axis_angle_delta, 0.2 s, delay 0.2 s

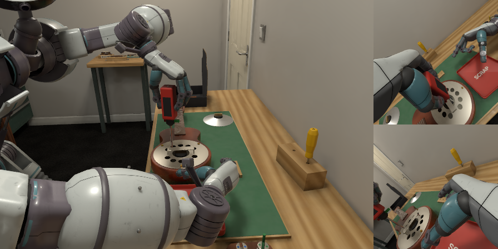R 672 -244 150, -40 85 -34, 91 43 -1, 80, tips 22 -10 153, 22 126 154, 9 54 93. L 571 -68 273, -1 -2 -100, -98 21 1, 36, tips 21 -26 153, 30 -82 154, 6 -83 154. Base. Camera 641 -881 585, -2 90 -43, 100 1 -2

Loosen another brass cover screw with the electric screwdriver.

right position: 0.0 0.0 0.0; gripper: 7.9; thumb: 0.0 0.0 0.0; index: 0.0 0.0 0.0; middle: 0.0 0.0 0.0
left position: -3.5 6.8 -0.9; rotation: 0.70 0.71 0.07 0.5; gripper: 2.1; thumb: 0.4 -2.7 -0.7; index: -0.1 1.7 -0.5; middle: 0.0 0.8 -0.3
base: 0.0 0.0 0.0
